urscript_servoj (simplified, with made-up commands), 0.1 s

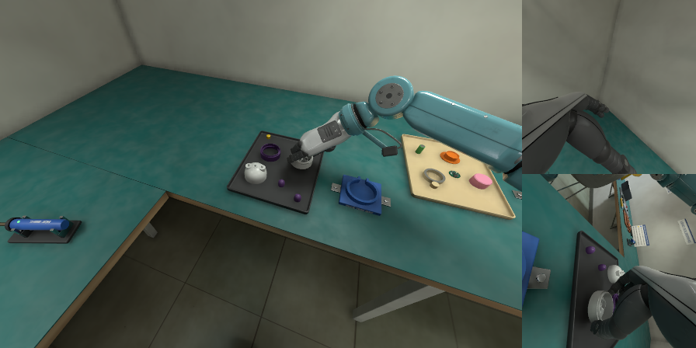R joints 95 33 -80 83 111 -56 -87, 611 -59 36, 42 23 -88, -46 89 1, 32, tips 15 15 124, 16 80 125, 6 44 70. L joints 153 42 -84 117 74 -98 143, 531 153 432, 69 -45 -56, -57 -82 -4, 96, tips 15 12 123, 21 -106 124, 4 -106 125. Torso joints 157. Base. Camera 216 8 405, 66 7 -75, 10 -99 0
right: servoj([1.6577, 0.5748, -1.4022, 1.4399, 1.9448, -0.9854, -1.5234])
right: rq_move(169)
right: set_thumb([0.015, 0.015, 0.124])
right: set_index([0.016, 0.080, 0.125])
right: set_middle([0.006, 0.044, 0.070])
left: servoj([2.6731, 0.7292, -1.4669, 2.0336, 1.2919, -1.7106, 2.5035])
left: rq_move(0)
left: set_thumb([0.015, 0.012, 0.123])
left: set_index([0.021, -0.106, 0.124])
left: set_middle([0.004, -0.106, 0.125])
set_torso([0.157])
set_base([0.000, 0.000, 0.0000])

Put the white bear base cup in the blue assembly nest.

right: servoj([1.7135, 0.6370, -1.4206, 1.5186, 1.9621, -0.9794, -1.4607])
right: rq_move(207)
right: set_thumb([0.016, 0.028, 0.122])
right: set_index([0.016, 0.066, 0.123])
right: set_middle([0.006, 0.044, 0.067])
left: servoj([2.6742, 0.7279, -1.4664, 2.0329, 1.2927, -1.7116, 2.5036])
